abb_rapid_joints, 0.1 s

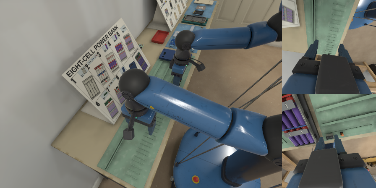R joints -22 -9 97 0 -88 24, 357 -104 53, 0 0 -100, -3 -100 0, 36. L joints 1 -5 107 0 -102 -91, 401 218 129, 0 0 -100, -100 1 0, 69. Torso joints 845. Base. Camera 270 422 626, 30 -53 -79, -91 -42 -7
T_ROB_R: MoveAbsJ [-21.8,-8.8,97.3,0.1,-88.3,23.8], vmax, fine, tool0;
T_ROB_R: g_MoveTo 35.9;
T_ROB_L: MoveAbsJ [0.5,-5.3,107.5,0.2,-102.2,-90.9], vmax, fine, tool0;
T_ROB_L: g_MoveTo 68.9;
Set_torso [845.0];
Set_base [0.0,0.0,0.0];

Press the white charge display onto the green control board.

T_ROB_R: MoveAbsJ [-21.7,-9.1,96.6,0.1,-87.4,23.6], vmax, fine, tool0;
Set_base [0.1,0.1,0.0];
